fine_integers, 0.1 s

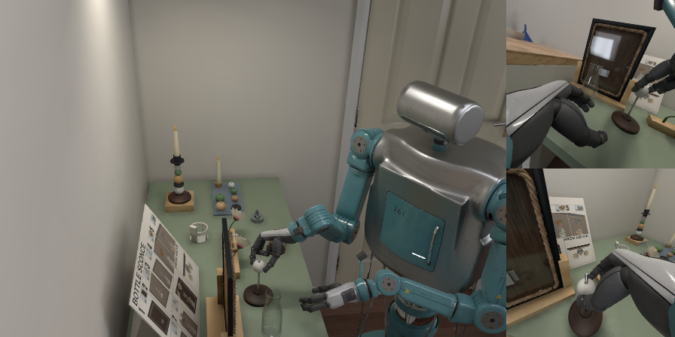R 519 -235 126, 61 11 -79, 18 -98 1, 20, tips 15 22 125, 16 70 126, 6 44 67. L 445 -91 66, 29 -82 -49, -96 -26 -12, 54, tips 15 -12 124, 21 -81 125, 4 -81 125. Base. Camera 1235 632 1068, -54 -69 -48, -79 61 2
51922,-23498,12609,-29089,-2732,-10021,2034,1482,2182,12460,1559,7035,12577,609,4396,6652,44453,-9140,6570,18072,-14818,11674,5371,1513,-1250,12414,2108,-8113,12516,422,-8129,12486,0,0,0

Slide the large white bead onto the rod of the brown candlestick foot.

51919,-23510,9007,-29080,-2738,-10037,1698,1487,2389,12354,1517,6793,12545,609,4371,6917,44458,-9149,6575,18072,-14818,11676,5374,1531,-1235,12414,2103,-8120,12512,420,-8137,12481,-5,-6,0
